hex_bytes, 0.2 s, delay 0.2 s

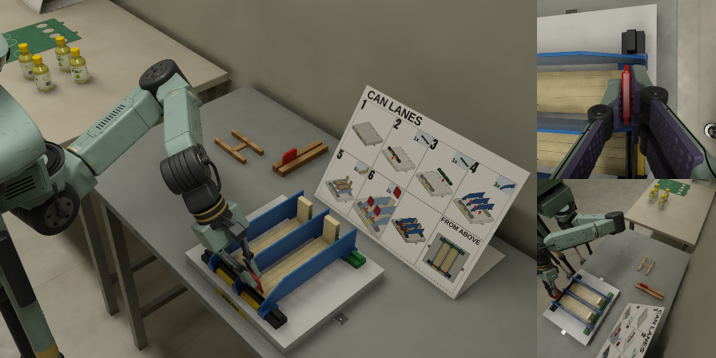R -29 848 727, 45 87 -20, -73 23 -65, 6. Base. Camera 966, 0 64 77, 100 -1 0

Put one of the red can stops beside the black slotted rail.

7D981684F800800800FF4800800800
